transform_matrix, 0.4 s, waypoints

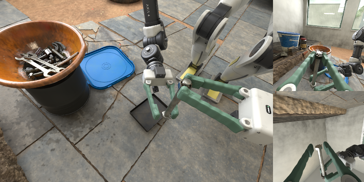R 589 -52 379, 72 69 4, -69 72 -2, 38. L 586 -42 520, 24 -97 0, -97 -24 -4, 22. Camera 792 -37 747, -47 -29 -83, -62 78 8
right matrix: 0.040 -0.689 0.723 0.589 0.015 0.724 0.689 -0.052 -0.999 -0.017 0.040 0.379; gripper: 0.038
left matrix: -0.039 -0.969 0.244 0.586 -0.008 -0.244 -0.970 -0.042 0.999 -0.040 0.001 0.520; gripper: 0.022

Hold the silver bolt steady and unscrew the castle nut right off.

right matrix: 0.041 -0.689 0.723 0.589 0.015 0.724 0.689 -0.052 -0.999 -0.017 0.040 0.379
left matrix: -0.040 -0.969 0.244 0.586 -0.007 -0.244 -0.970 -0.042 0.999 -0.041 0.003 0.521; gripper: 0.000
